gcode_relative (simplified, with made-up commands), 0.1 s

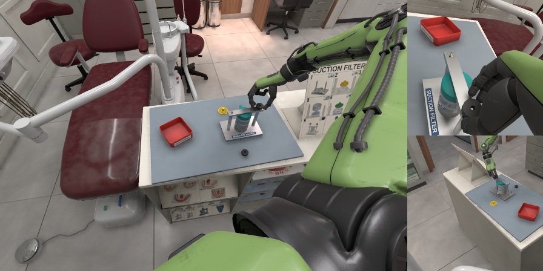R 439 -492 151, -17 18 -97, 84 55 -5, 32, tips 15 23 124, 23 71 125, 6 69 125, -10 41 66. Base. Camera 113 -38 653, 50 -30 -81, -52 -86 0

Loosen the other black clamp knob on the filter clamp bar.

G91 G1 X0.0 Y-0.1 Z-0.5 A0.0 B0.0 C0.2 S27.2
M100 (thumb) 0.1 -1.1 0.0
M100 (index) 0.0 -1.3 0.0
M100 (middle) 0.0 -1.7 0.0
